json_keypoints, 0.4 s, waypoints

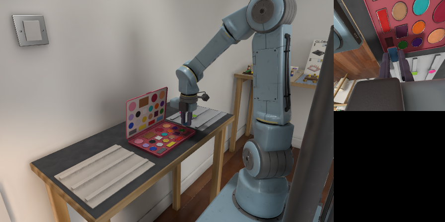R 375 -43 59, 0 1 -100, 100 -1 0, 17. Camera -72 631 441, 59 -71 -38, -77 -63 -1
{"arm": {"points": [375.0, -43.5, 179.3, 355.9, -42.7, 59.3, 393.4, -43.0, 59.2]}}

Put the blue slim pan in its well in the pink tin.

{"arm": {"points": [372.2, -41.3, 166.4, 354.5, -41.1, 46.5, 389.1, -40.6, 46.4]}}
